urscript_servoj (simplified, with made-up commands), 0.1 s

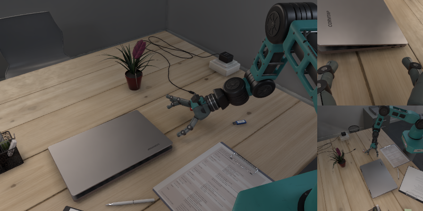R joints 10 69 104 -61 2 -21, 512 179 61, 19 85 -49, 91 3 41, 95, tips 0 -56 122, 19 85 110, 0 53 124, -19 85 110. Camera -127 442 676, 74 -23 -63, -29 -96 1
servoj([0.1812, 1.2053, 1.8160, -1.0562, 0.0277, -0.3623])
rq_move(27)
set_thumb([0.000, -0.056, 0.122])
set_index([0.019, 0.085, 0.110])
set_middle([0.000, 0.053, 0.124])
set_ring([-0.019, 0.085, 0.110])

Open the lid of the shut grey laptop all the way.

servoj([0.1852, 1.2155, 1.8489, -1.0671, 0.0043, -0.3486])
rq_move(68)
set_thumb([0.000, -0.047, 0.122])
set_index([0.019, 0.086, 0.108])
set_middle([0.000, 0.043, 0.123])
set_ring([-0.019, 0.086, 0.108])
